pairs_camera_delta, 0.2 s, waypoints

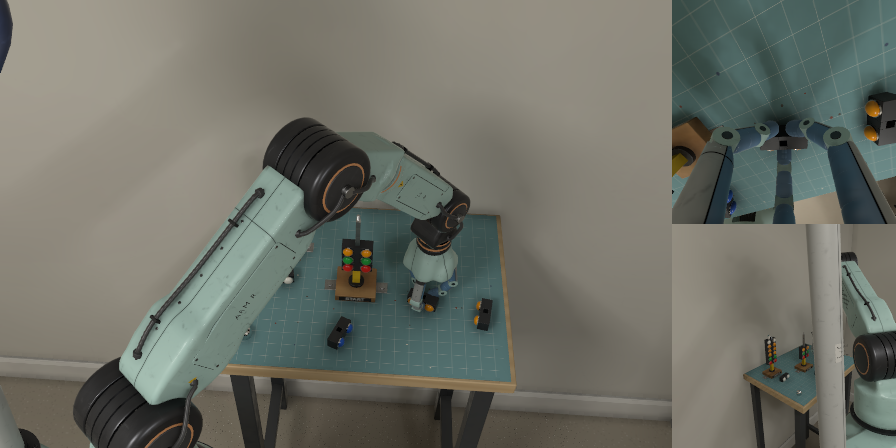R 167 131 1387, 0 66 75, 53 64 -56, 18, tips 0 -16 145, 13 4 144, -19 12 147. Base. Camera 1149, 0 -66 -75

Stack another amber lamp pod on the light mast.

position x=+0 y=+0 z=+0 rotation rx=+0.0 ry=+0.3 rz=+0.3 grip=-14 thumb thumb_x=+0 thumb_y=+5 thumb_z=-2 index index_x=-7 index_y=+4 index_z=-2 middle middle_x=+14 middle_y=-9 middle_z=-7 | base forward=+0 left=+0 turn_left=+0.0
